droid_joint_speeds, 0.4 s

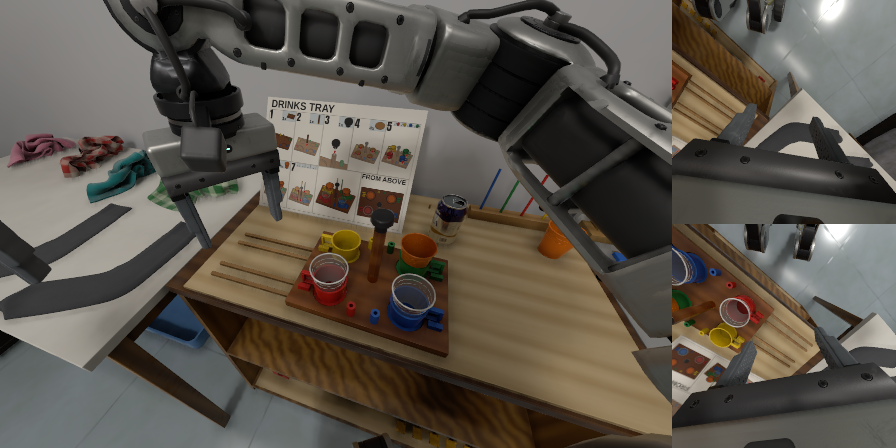R joints 105 6 -81 90 -75 99 -116, 376 49 243, 0 1 -100, -38 93 1, 82. L joints 119 71 -95 119 -71 105 -131, 345 300 243, 0 0 -100, 0 100 0, 75. Torso joints 344. Base. Head -13 41. Camera 122 -19 445, 73 -16 -66, -22 -98 0

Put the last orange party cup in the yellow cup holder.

[-0.03, 0.85, 0.04, 0.61, 0.06, 0.07, 0.22, 0.26, 0.00, 0.00, 0.00, 0.00, 0.00, 0.00, 0.00, 0.32, 0.001, 0.000, 0.000, 0.000, 0.00, 0.00]
